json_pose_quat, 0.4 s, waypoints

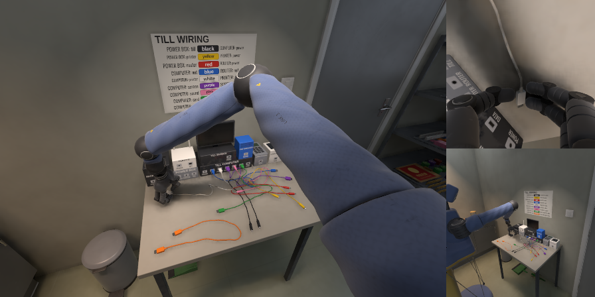R 849 38 810, 29 -10 -95, -69 66 -28, 17, tips 0 -20 158, 15 18 159, -15 20 161. Base. Head -17 32. Camera 143 -29 1500, 81 -25 -54, -29 -96 0
{"arm": {"position": [0.849, 0.038, 0.810], "rotation": [0.113, -0.396, 0.905, -0.103], "gripper": 0.017, "thumb": [0.000, -0.020, 0.158], "index": [0.015, 0.018, 0.159], "middle": [-0.015, 0.020, 0.161]}, "base": [0.000, 0.000, 0.000], "head": [-0.296, 0.561]}

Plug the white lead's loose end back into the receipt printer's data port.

{"arm": {"position": [0.848, 0.038, 0.807], "rotation": [0.115, -0.395, 0.905, -0.104], "gripper": 0.009, "thumb": [0.000, -0.015, 0.158], "index": [0.015, 0.015, 0.160], "middle": [-0.015, 0.014, 0.160]}}
